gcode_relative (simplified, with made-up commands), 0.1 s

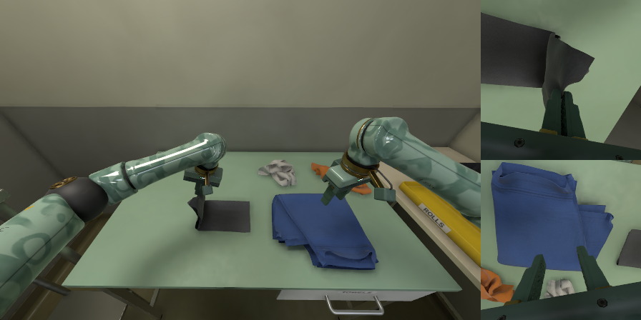R 448 -266 1021, 8 3 -100, -34 94 0, 44. L 530 146 954, 9 32 -94, -1 95 32, 3. Base. Head 0 38. Camera 152 0 1389, 79 0 -62, 0 -100 0

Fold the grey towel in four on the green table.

T2 G91 G1 X-0.2 Y-14.0 Z-4.8 A0.6 B0.0 C0.0 S4.1
